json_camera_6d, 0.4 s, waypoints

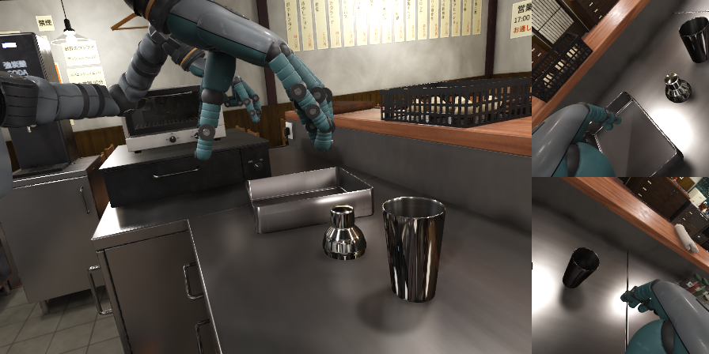R -5 -35 334, 11 96 26, 99 -11 -3, 96, tips 15 -12 123, 21 106 124, 4 106 125, -13 107 122, -28 104 102. L -80 -122 709, 11 96 26, -99 11 3, 96, tips 15 12 123, 23 -106 124, 6 -106 125, -10 -39 71, -22 -38 64. Camera 316, -12 -96 -26
{"right": {"position": [-0.005, -0.035, 0.334], "rotation": [0.004, -0.264, 0.965, 0.994, -0.108, -0.034], "gripper": 0.096, "thumb": [0.015, -0.012, 0.123], "index": [0.021, 0.106, 0.124], "middle": [0.004, 0.106, 0.125], "ring": [-0.013, 0.107, 0.122], "little": [-0.028, 0.104, 0.102]}, "left": {"position": [-0.080, -0.122, 0.709], "rotation": [-0.004, 0.263, -0.965, -0.993, 0.109, 0.034], "gripper": 0.096, "thumb": [0.015, 0.012, 0.123], "index": [0.023, -0.106, 0.124], "middle": [0.006, -0.106, 0.125], "ring": [-0.010, -0.039, 0.071], "little": [-0.022, -0.038, 0.064]}}

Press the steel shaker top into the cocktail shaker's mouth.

{"right": {"position": [-0.005, -0.035, 0.335], "rotation": [0.005, -0.265, 0.964, 0.993, -0.109, -0.035], "gripper": 0.096, "thumb": [0.015, -0.012, 0.123], "index": [0.021, 0.106, 0.124], "middle": [0.004, 0.106, 0.125], "ring": [-0.013, 0.107, 0.122], "little": [-0.028, 0.104, 0.102]}, "left": {"position": [-0.059, -0.111, 0.700], "rotation": [0.013, 0.197, -0.980, -0.993, 0.115, 0.010], "gripper": 0.080, "thumb": [0.015, 0.001, 0.124], "index": [0.024, -0.091, 0.125], "middle": [0.006, -0.094, 0.125], "ring": [-0.010, -0.040, 0.066], "little": [-0.021, -0.039, 0.060]}}
